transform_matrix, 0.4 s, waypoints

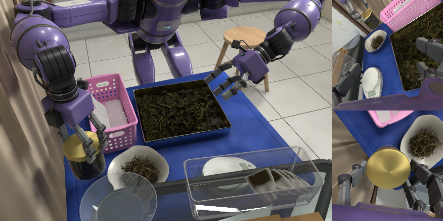R 699 -414 161, 0 1 -100, 68 73 1, 94. L 614 13 173, 12 -85 -51, -92 10 -39, 128. Camera 1301 -328 732, -75 19 -64, 28 96 -4
right matrix: -0.734 0.679 0.005 0.699 0.679 0.734 0.006 -0.414 0.001 0.008 -1.000 0.161; gripper: 0.094
left matrix: -0.381 -0.917 0.121 0.614 -0.514 0.101 -0.852 0.013 0.768 -0.386 -0.510 0.173; gripper: 0.128

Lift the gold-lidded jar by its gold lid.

right matrix: -0.476 0.880 0.005 0.719 0.880 0.476 0.001 -0.337 -0.002 0.005 -1.000 0.189; gripper: 0.084
left matrix: -0.212 -0.942 0.261 0.631 -0.423 -0.152 -0.893 -0.014 0.881 -0.300 -0.366 0.145
